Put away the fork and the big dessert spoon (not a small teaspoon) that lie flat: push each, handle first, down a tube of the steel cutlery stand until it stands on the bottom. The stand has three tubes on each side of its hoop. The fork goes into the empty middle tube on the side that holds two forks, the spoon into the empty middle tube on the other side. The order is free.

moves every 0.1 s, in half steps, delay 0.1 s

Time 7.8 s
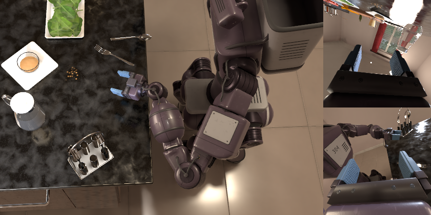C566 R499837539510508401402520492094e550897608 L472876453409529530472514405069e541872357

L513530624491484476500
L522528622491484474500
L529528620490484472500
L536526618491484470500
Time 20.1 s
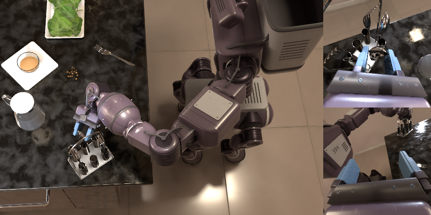C566 R499837539510508401402520492094e550896608 L444870386468560427410506544039e520819361

L500506500
L500500500
hold
hold
hold
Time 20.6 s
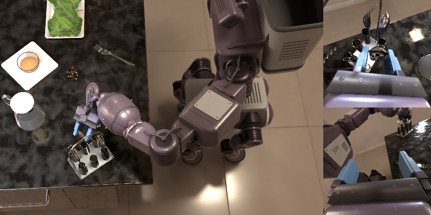C566 R499837539510508401402520492094e550897607 L444870386468560427410506544039e520819361

hold
hold
L500500500500500500514
hold
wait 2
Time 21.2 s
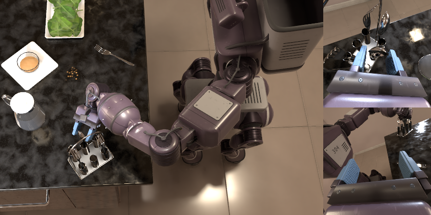C566 R499837539510508401402520492094e550896608 L444870386468560427410506544053e520819361

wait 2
L501494515
L503486537501502498500
L508478574502506494500
L512480600503514490500
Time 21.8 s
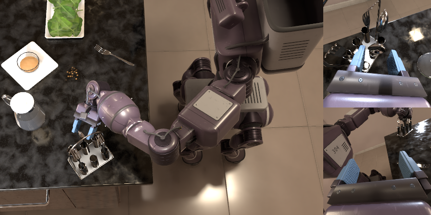C566 R499837539510508401402520492094e550896608 L445867393468561428411507545053e517819364

L513492611508524482500e466494540
L514510609510534474500e470496536
L513520605510538470500e471502537
L512528607510540470503e469510538
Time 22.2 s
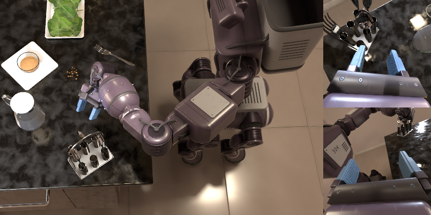C566 R499837539510508401402520492094e550896607 L448867413464569437422516561053e511819372

L510528606512540470500e470510543
L510530606512540468500
L508526606512538468500
L510530606512538468500
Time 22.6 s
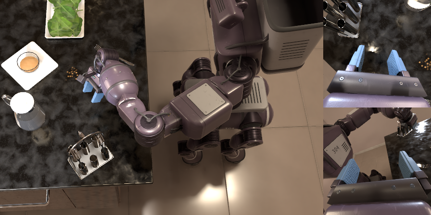C566 R499837539510508401402520492094e550896608 L450873435465581453447525581056e504822381

L507532605512538470500
L507530605512538468500e469518564
L507528605510538468500e470516568
L506526607512536468500e473520573
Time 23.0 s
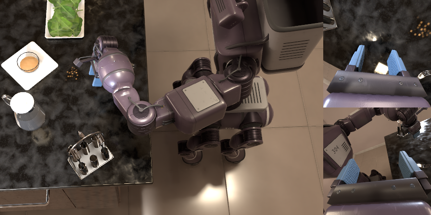C566 R499837539510508401402520492094e550896608 L451880459476592469481526595056e498826394

L505528604512536468500
L503528602512536468500
L503530602515536467500
L501532601515536467500
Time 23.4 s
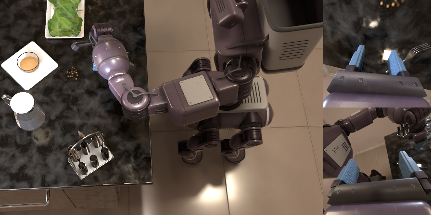C566 R499837539510508401402520492094e550896608 L452885478490598480508520598056e493832411

L501536595515536467500
L502538587514536469500
L501540570512530475500
L501538551509522480500
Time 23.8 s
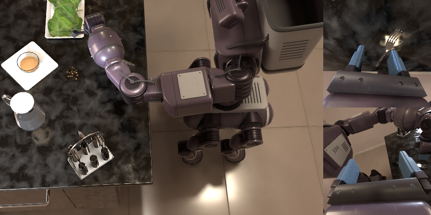C566 R499837539510508401402520492094e550896608 L453892497510599491535505593056e493840428

L501534530506512489500
L499526516
L500514506
L499504502500500500500
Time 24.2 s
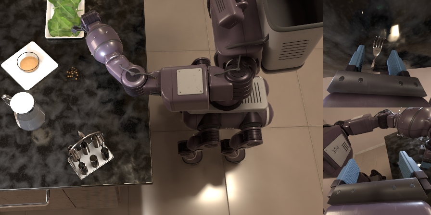C566 R499837539510508401402520492094e550896608 L453899502516598493542500591056e493844434

L500500500
hold
hold
L500504500e500494500
L498508499
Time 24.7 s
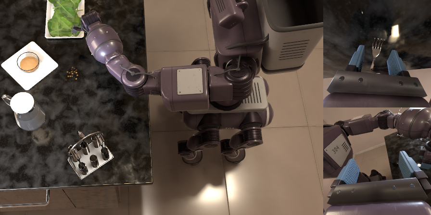C566 R499837539510508401402520492094e550896608 L453899503516598493542500591056e493843434

L498510499
L500512500500498500500
L500512500
L500512500
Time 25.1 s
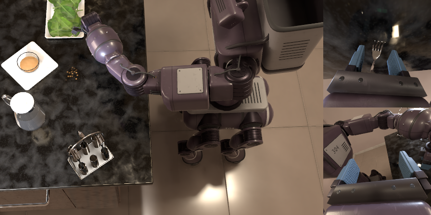C566 R499837539510508401402520492094e550896607 L453901502516598493542500591056e494844434

L500510500499500502500
L500512500
L500510500
L500512500
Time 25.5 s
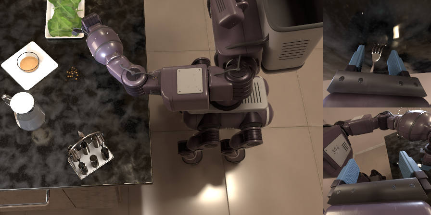C566 R499837539510508401402520492094e550896607 L453903502515599493542500591056e494845435

L500510500
L500510500
L500506500
L500506500
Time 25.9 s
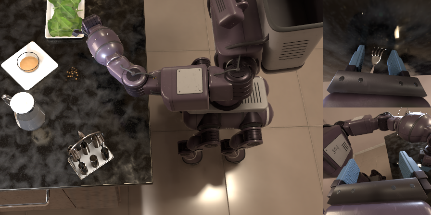C566 R499837539510508401402520492094e550896607 L453905502515599493542500591056e494846435

L500506500
L500508500
L500500500
hold
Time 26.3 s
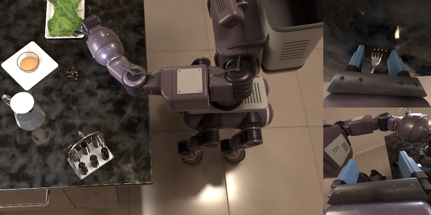C566 R499837539510508401402520492094e550896607 L453906502515599493542500591056e494846435

hold
hold
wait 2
L500500500500500500460
L500500500500500500460
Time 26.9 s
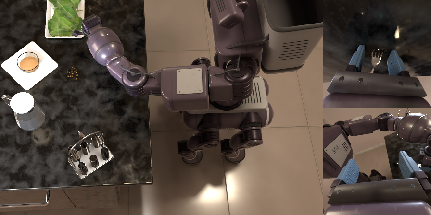C566 R499837539510508401402520492094e550896607 L453906502515599493542500591056e494847435

L500500500500500500460
L500500500500500500460
L500500500500500500462
hold
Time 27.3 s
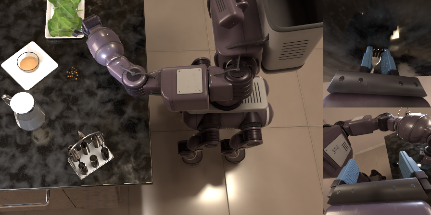C566 R499837539510508401402520492094e550896607 L453906502515599493542500591024e494846435

hold
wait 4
Le497480503
Le494462506
Le491454508
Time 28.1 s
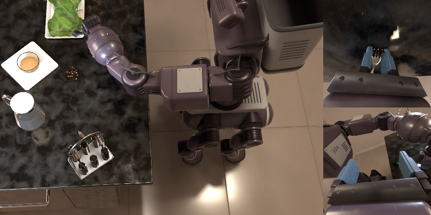C566 R499837539510508401402520492094e550896607 L453906502515599492542501591023e494843436

Le493454510
L500502500501500498500e494454513
Le495456515
Le497458516
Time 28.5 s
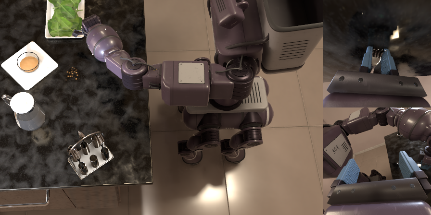C566 R499837539510508401402520492094e550896607 L452906502516599493541500591023e492833438

Le500458519
L500492500
L501478498
L502454488499500502500
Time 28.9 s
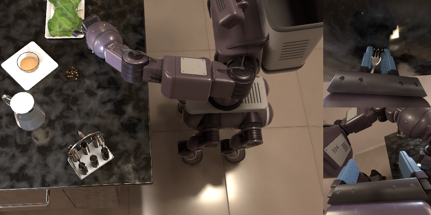C566 R499837539510508401402520492094e550896607 L453903502516598493542500591023e492827440

L504430474500502506500e498436460
L511418451500504515500e501414431
L518418430500506519500e508408410
L521426414500506521500e516414398
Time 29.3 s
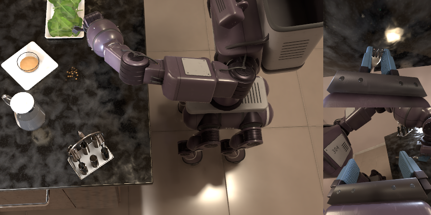C566 R499837539510508401402520492094e550896607 L455887491504600493544505590023e492812427

L521430406500508521500e524418397
L525438403500508521500e533428395
L525442401502508520500e542434394
L524448397502508520500
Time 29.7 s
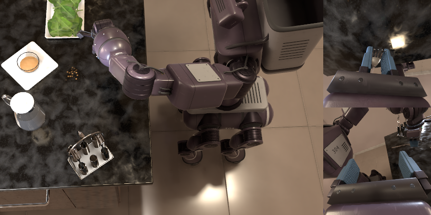C566 R499837539510508401402520492094e550896607 L459876474491599493548510587023e499796405

L525452395502508520500
L523454396502508521500
L523454394504508520500e574466393
L523456394504508520500e582474394
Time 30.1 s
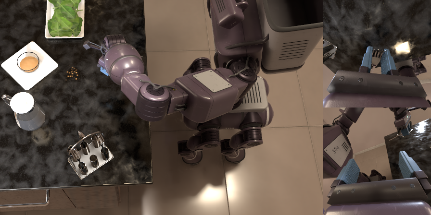C566 R499837539510508401402520492094e550897607 L465865450474596497551516584023e512788383

L523458394506506521500e592480395
L521460393508506521500
L519460395510506522500
L517464394510506522500
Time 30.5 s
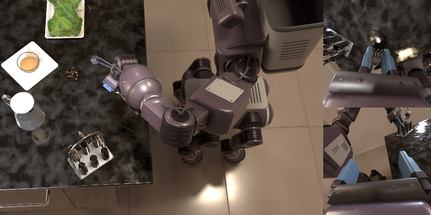C566 R499837539510508401402520492094e550896607 L469857428459591504552519583023e532786361

L515466394509504524500
L512466395513504525500
L512466397515502526500
L507468397517502524500
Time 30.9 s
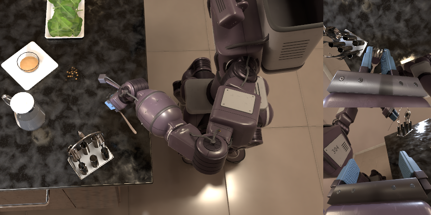C566 R499837539510508401402520492094e550896607 L472850406444582514550521584023e558792345

L504468401517500526500
L499470403521498528500
L498472407523498528500
L492476412524496529500
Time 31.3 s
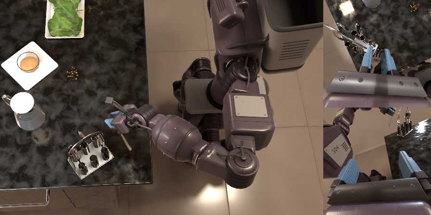C566 R499837539510508401402520492094e550896607 L472844389431569523547518586023e580798339

L487478420524494529500
L482482431526492529500
L478484438526490529500
L474488450525488527500
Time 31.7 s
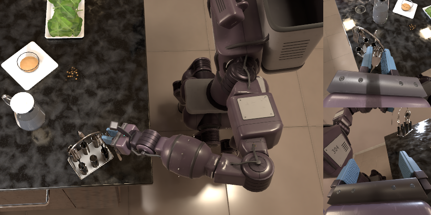C566 R499837539510508401402520492094e550896607 L469840374418548530539511591023e589800338

L472492464524488524500
L471496474522488524500e488508498
L469498478522486524500
L468502483521488521500
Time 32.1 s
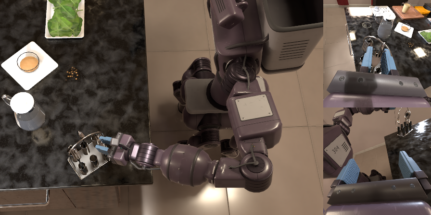C566 R499837539510508401402521492094e549897608 L462840367408526528529500596023e587801338

L469500492517490520500e466490502
L478504497512492514500e467490504
L481506500506496508500e472490504
L485508501
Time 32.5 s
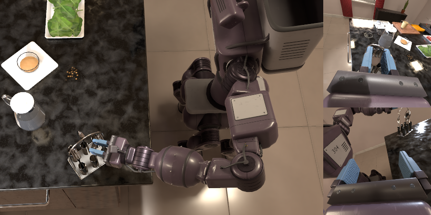C566 R499837539510508401402520492094e550896607 L457840367405516525525496597023e580800338

L491504503500500500500
hold
hold
hold
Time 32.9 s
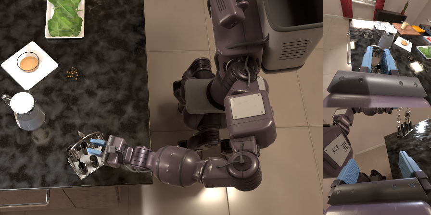C566 R499837539510508401402520492094e550896607 L457840367405516525525496597023e579799338

L498506499
L497510501
L496518501
L494528500
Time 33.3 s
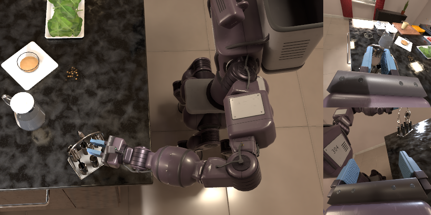C566 R499837539510508401402520492094e550896607 L456842367405516525525496597023e577799338

L494542500
L495550503
L497554503
L497554503
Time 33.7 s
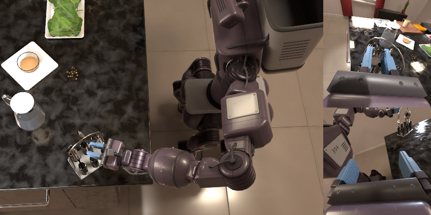C566 R499837539510508401402520492094e550896607 L455852368405516525525496597023e572800339

L497554503
L497552501
L499540502e479518500
L499524502e490514499
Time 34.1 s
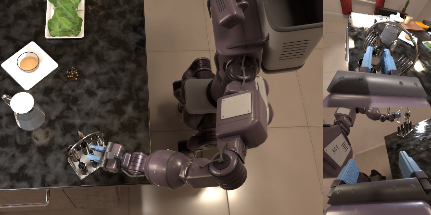C566 R499837539510508401402520492094e550896607 L454862368405516525525496597023e566803339

L500510500e496508499
hold
L500500500
hold
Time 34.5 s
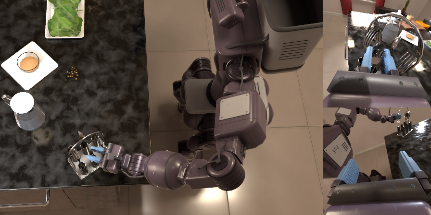C566 R499837539510508401402520492094e550896607 L454863368405516525525496597023e565803339

hold
hold
L502500501
L500504500
L500506500
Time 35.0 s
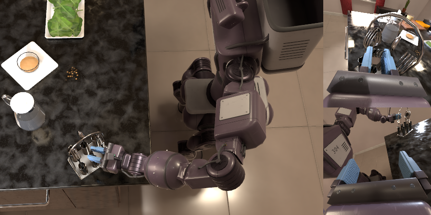C566 R499837539510508401402520492094e550896607 L454864368405516525525496597023e565804339

L500506500
L500506500
L500506500
L500500500
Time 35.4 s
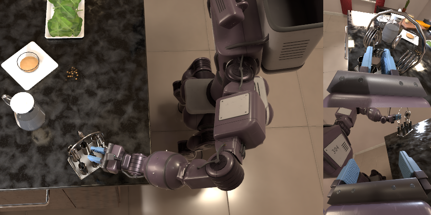C566 R499837539510508401402520492094e550896607 L454864368405516525525496597023e565804339

hold
hold
hold
hold
hold
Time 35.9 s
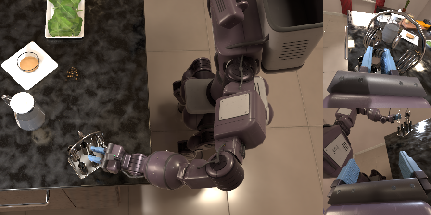C566 R499837539510508401402520492094e550896607 L454864368405516525525496597023e565804339

L500500500500500500517
hold
hold
hold
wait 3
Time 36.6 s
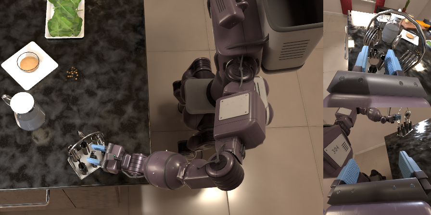C566 R499837539510508401402520492094e550896607 L454864368405516525525496597040e565804339

hold
L508496496
L518492491
L535484482
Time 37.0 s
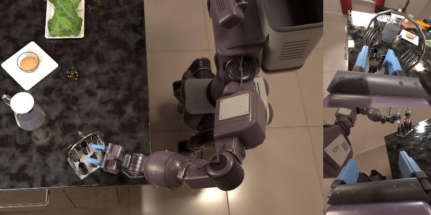C566 R499837539510508401402520492094e550896607 L455864368405516525525496597040e567804339

L549478478500500500520
L562468476
L571458481501500503540
L573448488499500502540
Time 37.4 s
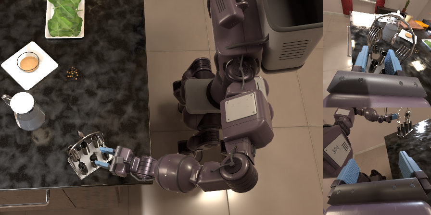C566 R499837539510508401402520492094e550896607 L466859363404516525525496597055e583802337

L571444495500500500531
L569442501
L564444504e598506514
L549456503
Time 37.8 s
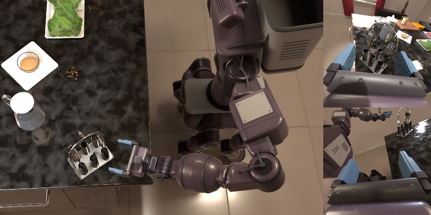C566 R499837539510508401402520492094e550896607 L481847362404515525524496597094e604802339

L531472501
L513490500
hold
L500500500
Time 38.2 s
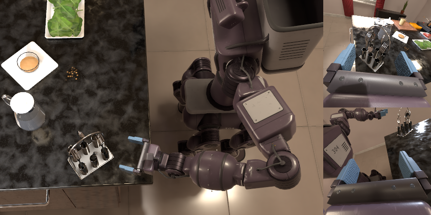C566 R499837539510508401402520492094e550896607 L486842363404515525524496597094e610802341

hold
hold
hold
hold
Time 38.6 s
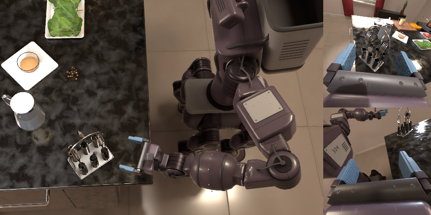C566 R499837539510508401402520492094e550896607 L486842362404515525524496597094e610802341

hold
hold
hold
hold
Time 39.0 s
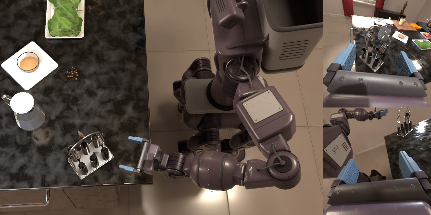C566 R499837539510508401402520492094e550896607 L486842362404515525524496597094e610802341

done
